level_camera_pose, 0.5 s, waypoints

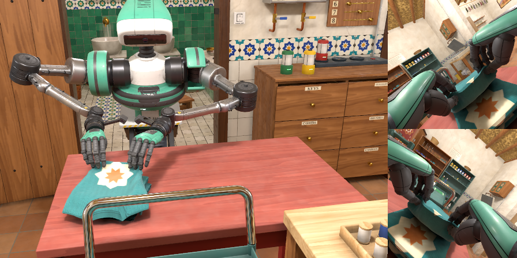R -304 545 1101, 16 80 -57, 14 -59 -79, 0, tips 16 46 121, 21 61 126, 4 61 126, -13 54 122, -27 56 109. L -196 546 1091, -27 81 -53, 30 59 75, 0, tips 18 -46 121, 22 -60 126, 4 -58 125, -12 -53 122, -28 -54 110. Base. Camera 644, -1 36 93, 100 1 0
R424636525516580443514441421000t500500500i500500500m500500500r500500500l500500500 L451636523473581447530559575000t500500500i500500500m500500500r500500500l500500500 B500500500

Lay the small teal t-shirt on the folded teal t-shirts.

R425640530516580442514440421000t503520490i499482493m500491495 L451640527473580447530560574000t501480490i498518493m501507497
